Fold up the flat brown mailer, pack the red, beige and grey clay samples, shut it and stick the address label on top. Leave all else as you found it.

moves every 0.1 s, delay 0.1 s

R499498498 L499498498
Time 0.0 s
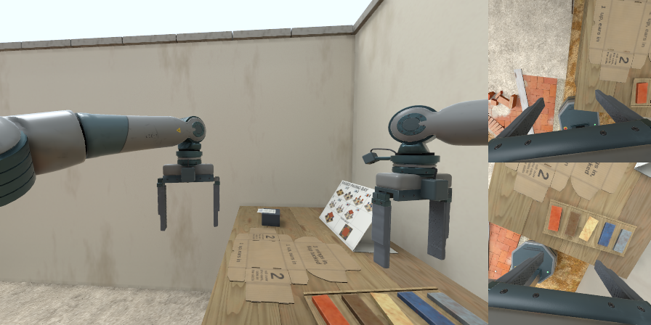C502 R583557333500600500598500519128e630495262 L462554368500600500598500519128e418500296 E489502

hold
R502499501
R504499501500501500500
R505498499501502501500
R507496497
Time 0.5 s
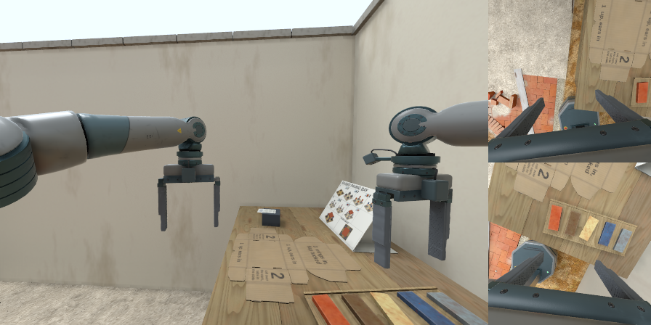C502 R583557333500600500598500519128e631495262 L462554368500600500598500519128e418500296 E489502

R509497496502503502500
R512497496502504502500e511511496
R514498496502504503500e513512494 L499498500
R515498495502505503500e514513493
R517499494502505503500e516516492
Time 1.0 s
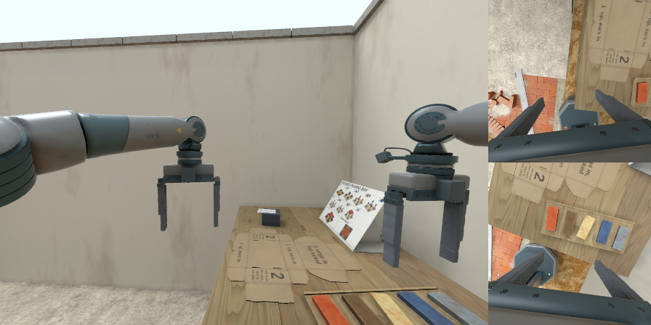C502 R588556332496600502599503514128e634497259 L462554368500600500598500519128e418500296 E489502

R519500494502506504500e518519491
R520501494502506504500e519522490
R521502494502507505500e521524490
R521503493502507506500e522527489
R522505493502507506500e523530489
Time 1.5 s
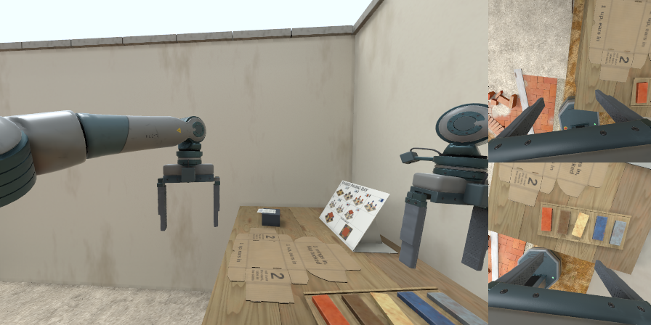C502 R596558330491599506599509506128e640503252 L462554368500600500598500519128e418500296 E489502

R521507493502507506500e523532489
R521508494502506507500e523535490
R519510494502506507500
R518512495502506508500
R515514496501506508500
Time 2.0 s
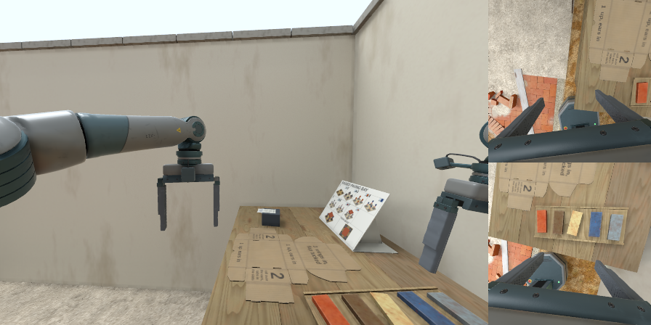C502 R604561328481598510598519498128e648513245 L462553368500600500598500519128e418500296 E489502

R513516497501505509500
R510517498501504509500
R507518500501503509500e521549503
R504519502501503509500e519550507
R500519504500502509500e517551511
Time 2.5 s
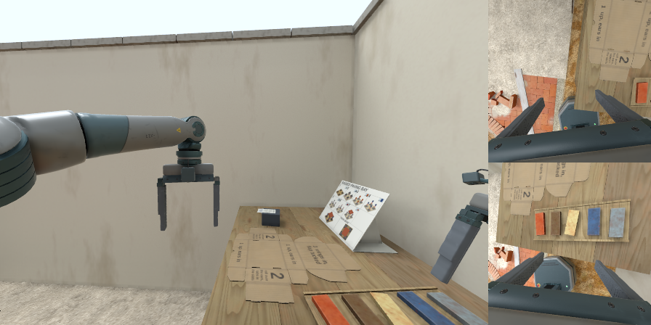C502 R609569327469594513595532492128e655528242 L462554368500600500598500519128e418500296 E489502

R496519506500501508500e515551514
R492519508500500508500e512549517
R488518510500499508500e510547519
R485517512501498507500e507544522
R481514513501497507500e504539525
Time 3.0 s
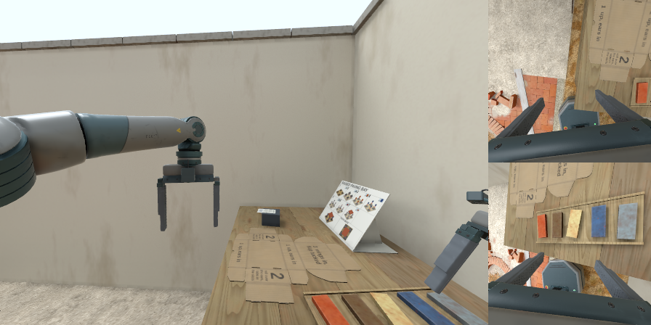C502 R607577330459590514590543491128e661546246 L462554368500600500598500519128e418500296 E489502

R477512514501496506500e502535526
R474510516500495505500e500531529
R471508516500495505500e498526531
R469506517501494504500e497521532
R468503517501494503500
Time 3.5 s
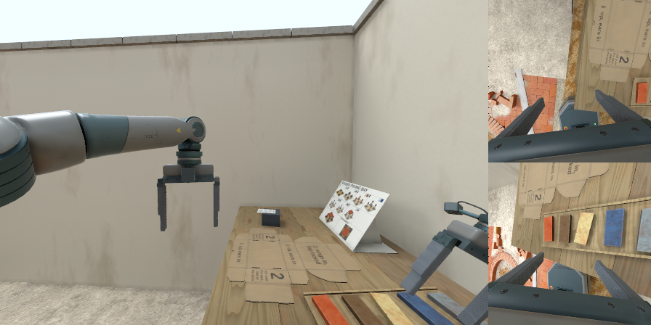C502 R598583336451586512587550497128e662561258 L462554368500600500598500519128e418500296 E489502

R466500516501494501500
R465498516501493500500e490510534
R464498515502493499500e490505534 Le496507507
R464497514502493499500e489501533 Le496509507
R464496512501493498500e488498532 Le497511507
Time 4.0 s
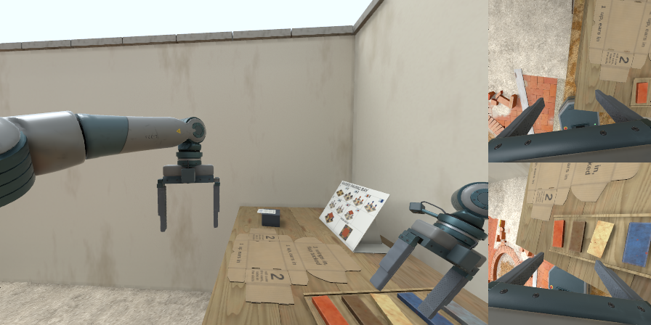C502 R585585342449585508586551506128e658566273 L462554368500600500598500519128e417500296 E489502

R465495511501492496500e486495532
R466493510502493495500e485492532
R467492509502493494500e485490530
R469491508502494494500e485486527
R471491507502494494500e485485525
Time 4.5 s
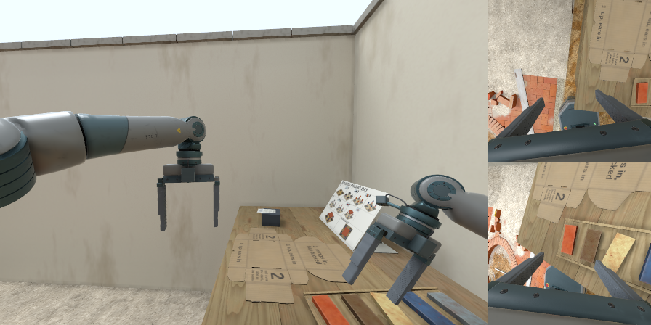C502 R572583347453588505588546515128e652562287 L462554368500600500598500519128e418500296 E489502

R473490506503494493500e484483524
R476489505503495492500e485482521
R478489504503496492500e485482519
R481488504503497492500e486483517
R483489503503497492500e487482514
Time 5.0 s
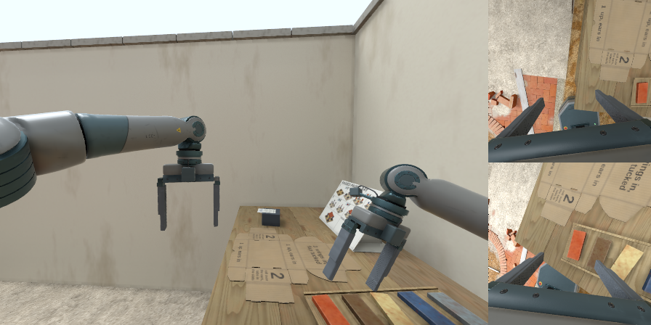C502 R562580350462592505590536523128e646553296 L462553368500600500598500519128e418500296 E489502

R485489503504497493500e488482511
R487489502504498493500e489483509
R489489502504498493500e489485509
R490489502503499493500e489484508
R492490502503499494500e490487507
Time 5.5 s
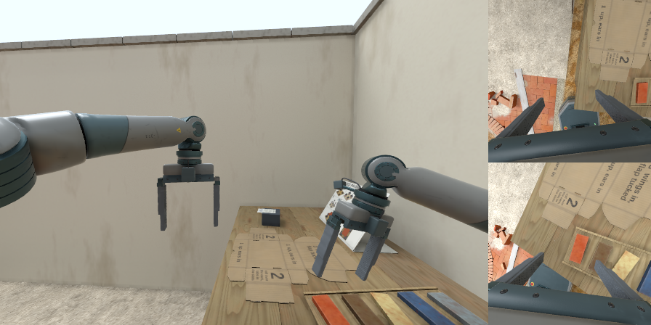C502 R557576351471595508593525527128e640543301 L462554368500600500598500519128e418500296 E489502

R493490501503499494500e491488506
R494491501503499495500e493491505
R495492500502500495500e494492504
R496493500502500496500e495495504
R497494500e497499503
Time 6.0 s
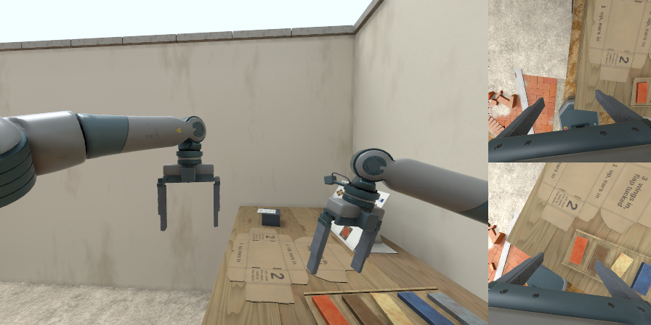C502 R555574352479597511594517529128e636536302 L462554368500600500598500519128e418500296 E489502

R498494500501500498500e498501503
hold
R499496500501500499500
hold
hold
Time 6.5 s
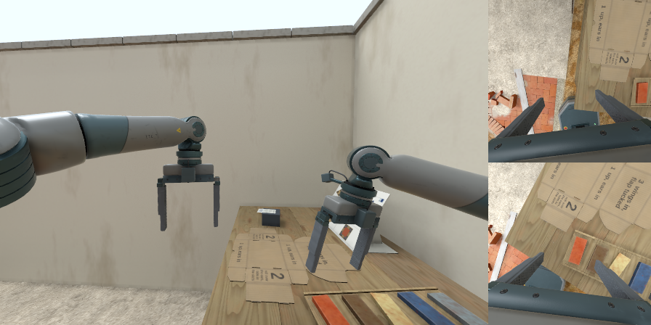C502 R554573352481597512594515529128e635533303 L462554368500600500598500519128e418500296 E489502

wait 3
R498496499
hold
hold
R499497499
hold
hold
R491506518 L500518507506499498500
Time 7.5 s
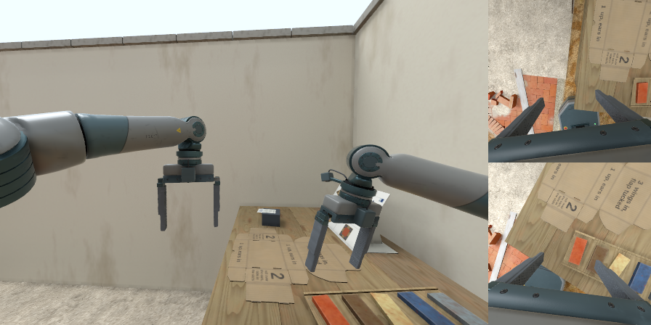C502 R554572352481597512594515529128e635532303 L462554368500600500598500519128e418500296 E489502

R482514538501499501500 L501539515511497496500e471515503
R474522555 L502556522515496494500
R470525562502499502460e470512536 L502562525517495493460
R470526563502499502460e468513536 L504562525518496493460
R472524560503499502460e468514534 L504558523518496493460
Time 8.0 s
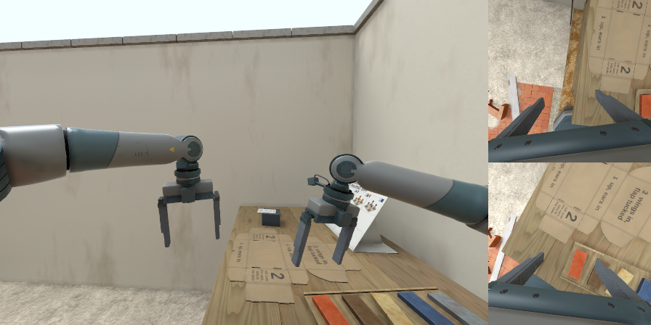C502 R548578366480597512594516530128e628533311 L462568374504599513597493522123e409503295 E489502

R479517544502499502460 L503542516513497495460
R488509525502500501460 L501522508508498496460
R495502510502500501460 L500507502503500498460
R499499502501500500460 L500500499501500499460
R499498500501500500460 L499499499500500500486
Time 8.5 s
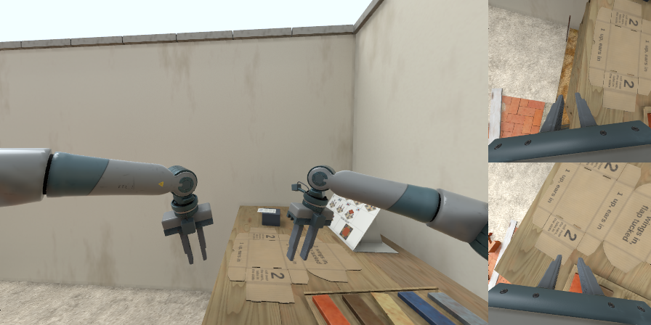C502 R541585382478597514593517532040e619535319 L464584380509595529596483524014e401507295 E489502

hold
hold
hold
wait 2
L499497500
L498496500
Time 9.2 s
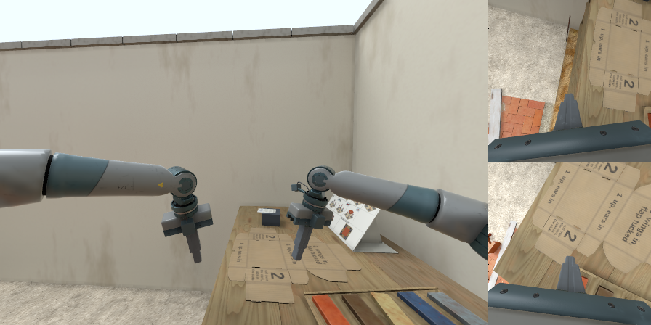C502 R540585382478596514593517532000e619535319 L464585380509595529596483524000e401507295 E489502

hold
hold
L499497499
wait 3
E501507
E503529
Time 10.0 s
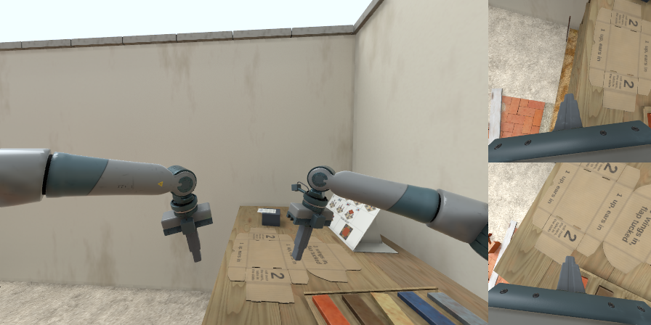C502 R540585382478596514593517532000e619535319 L463584380509595529596483524000e401507295 E489502

E507560
E510585
E511592
E509576
hold
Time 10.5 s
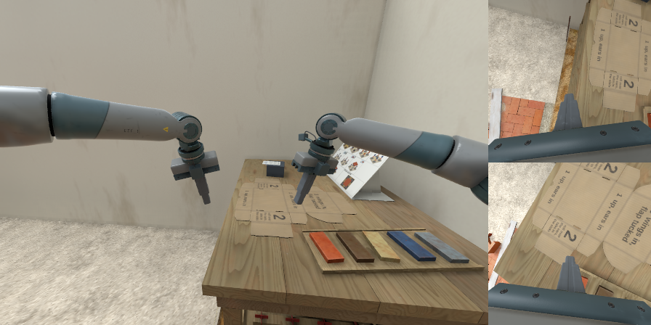C520 R546577379478596515594517529000e623527313 L469576380510595529596483520000e403499297 E491519

hold
hold
hold
hold
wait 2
B502498500
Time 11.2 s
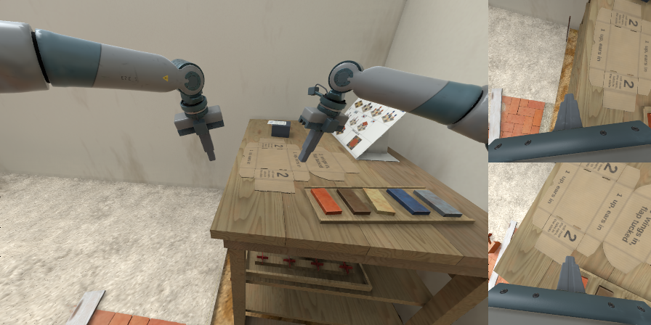C529 R549573379478596516595517527000e624523311 L472572381511595529597483519000e405495299 E492528

B506491498
B514479496
B524466493
B535454492
B548442490
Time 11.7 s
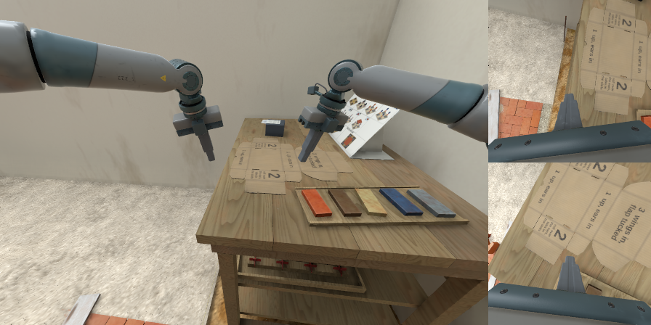C529 R547574377477596515595518526000e618522307 L470572379510595528597485518000e397495296 E492528

B558435478
B571426477
B579419486
B586413491
B592409497
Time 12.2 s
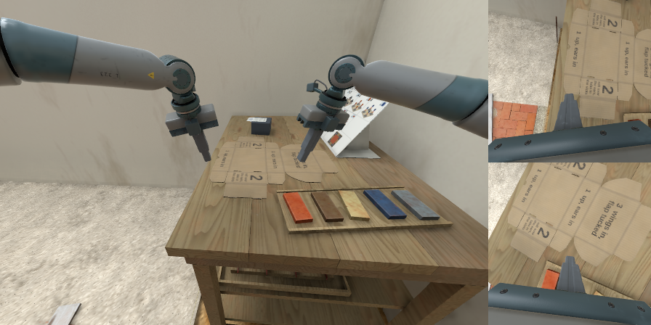C531 R545574372479596515595517527000e619520302 L467573373511595528597484519000e394492285 E492528

R502498493501500499500 L501498492 B499502505
hold
L499499495
R499494498500500501500
hold
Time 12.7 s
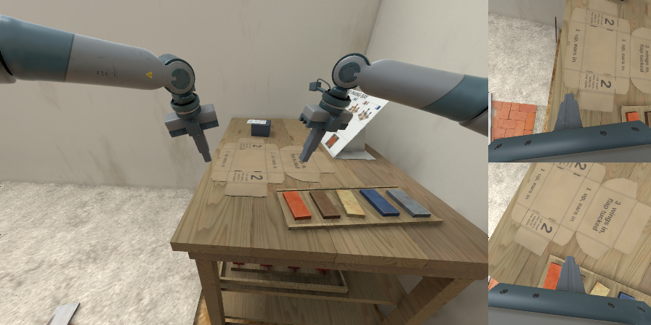C530 R547572372480596518595515527000e623521304 L469571373511595530597483518000e396492290 E492528

R491500505
hold
hold
L503497498
hold
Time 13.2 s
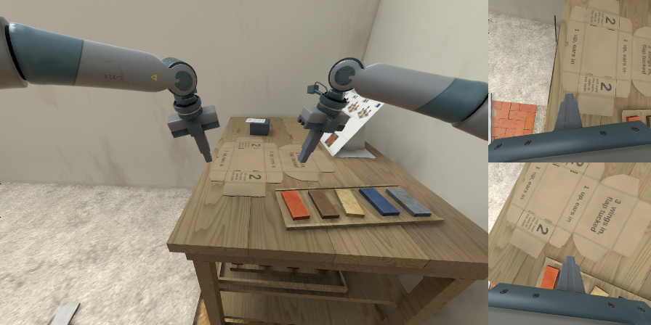C530 R546575373479597515595517526000e620521303 L468573375511595528597484519000e396493288 E492528

R497494492501500499500 L496495492 B498501501
hold
hold
hold
hold
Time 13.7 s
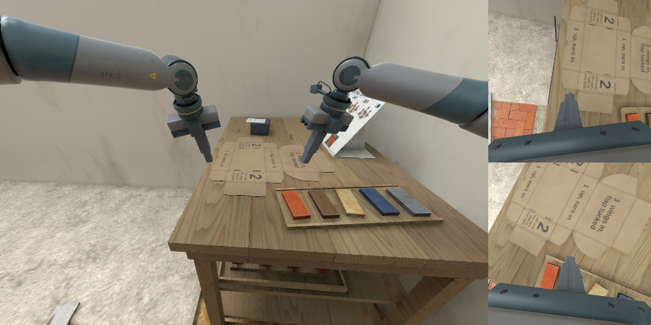C530 R548574372480596517595515526000e624521303 L470572373511595529597483518000e397492289 E492528

B505503496
B513511482
B524520463
B536524448
B548516443
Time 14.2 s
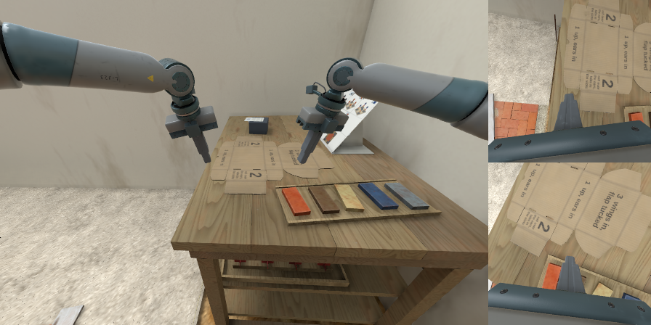C530 R544576372479597515595517526000e616521305 L466574374510596528597484519000e391493287 E492528

B556501448
B561485462
B554480486
B553481513
B553488515
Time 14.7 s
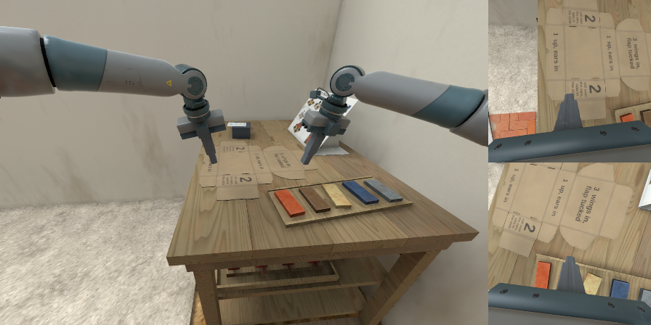C529 R550576379478596515595517526000e623524305 L472574380510596528597485519000e403496296 E492528

B541496503
B531503498
B520506496
L510505508 B509504495
hold
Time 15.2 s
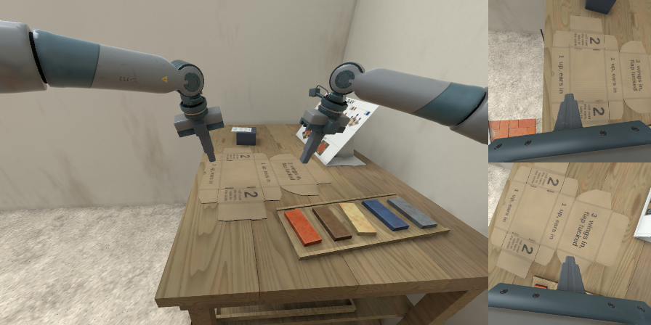C529 R551574379480597516595515526000e626523311 L472573380511595529597483519000e405495299 E492528

hold
hold
hold
hold
hold
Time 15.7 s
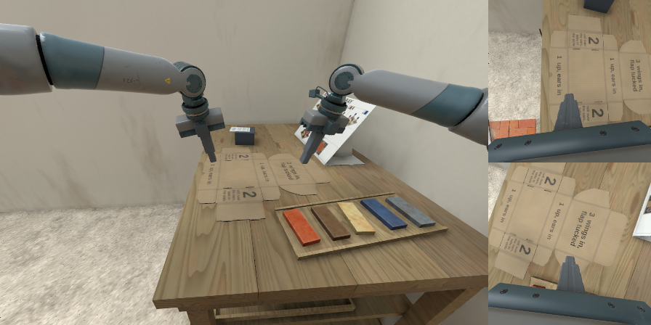C529 R550574379480597516595516526000e625523312 L472573381511595529597483519000e405496301 E492528

hold
hold
hold
hold
hold
R507508511500501500500 L496512500500502500500
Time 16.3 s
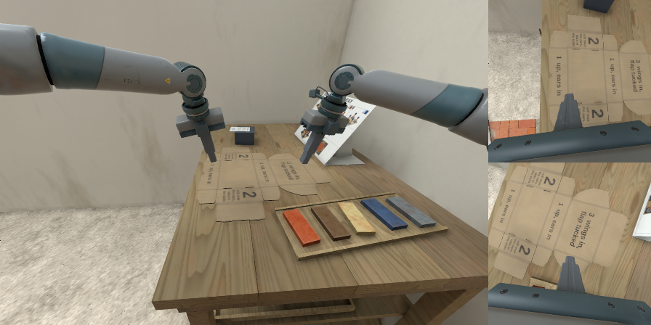C529 R550574379480597516595516526000e625523312 L472573381511595529597483519000e405496301 E492528

R514517523500503501500 L492525501499503500500
R519526531 L491534502499504500500
R518529530500503501500 L493534502
R513529521 L496529501
R507526511 L497523499
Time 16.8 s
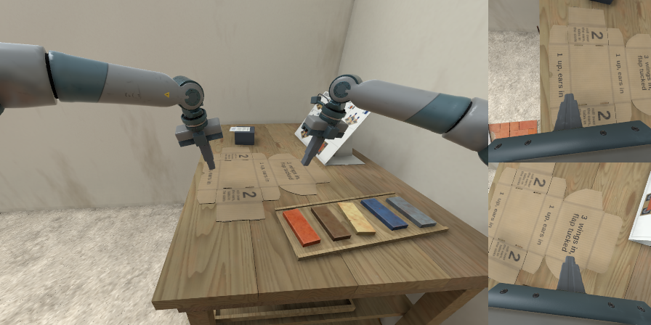C529 R555581387479596516596517524000e625528314 L470582382512595527597484516000e403500303 E492528

R503518504 L498515498
Le501511507
hold
hold
hold
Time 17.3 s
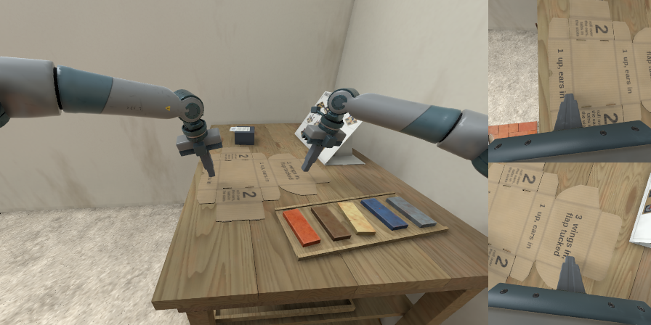C529 R557589390479596517596517523000e626532314 L470589381512595527597484515000e402503304 E492528

L499498500
R499500499 L499500500
R499510499500501500500e501509502 L499511501499500499500
R499521499 L499522501
R499523500 L499524501
R499519500 L499520500
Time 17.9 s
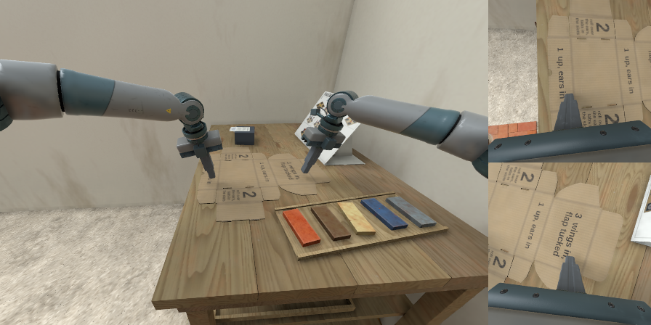C529 R557592390479596517596517522000e626532314 L470591382512596527597483515000e402504305 E492528

R499513500 L499513499
R499509499 L500510499
R499506499 L500506499
hold
hold
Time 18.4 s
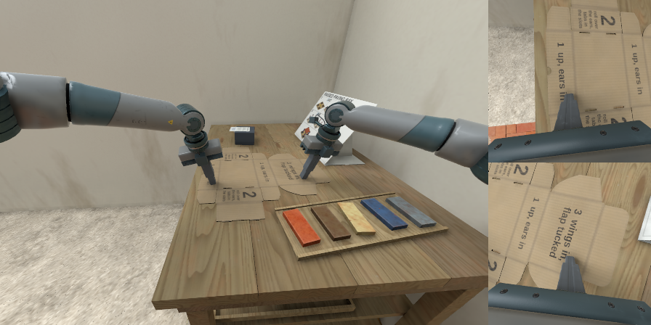C529 R557598391479596517596517522000e627535315 L470598382513595527597483515000e401507307 E492528

hold
R496504505 L497505497
R491506514500500500500 L495507494498500500500
R483506529503500500500 L491507489497500499500
R475506541506500501500 L487508485495500499500
R467506550510500502500e470511525 L484508482e486508498
